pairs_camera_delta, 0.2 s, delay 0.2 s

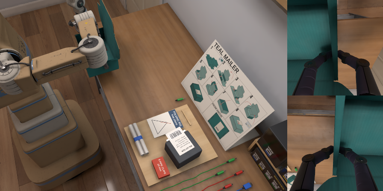R -187 -151 1356, 20 48 85, -37 -77 52, 2, tips 0 -9 145, 0 10 145. L -277 -336 1480, 20 48 86, -37 -77 52, 2, tips 0 10 145, 0 -9 145. Base. Camera 1910, -1 -55 -84

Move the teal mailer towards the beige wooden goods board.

R: position x=+7 y=+7 z=-1 rotation rx=+0.5 ry=-0.4 rz=+0.3 grip=-2 thumb thumb_x=+0 thumb_y=+30 thumb_z=-20 index index_x=+0 index_y=-42 index_z=-31 | L: position x=+8 y=+6 z=-3 rotation rx=+0.3 ry=-0.3 rz=+0.3 grip=-2 thumb thumb_x=+0 thumb_y=-30 thumb_z=-19 index index_x=+0 index_y=+42 index_z=-32 | base forward=+25 left=-64 turn_left=-7.0
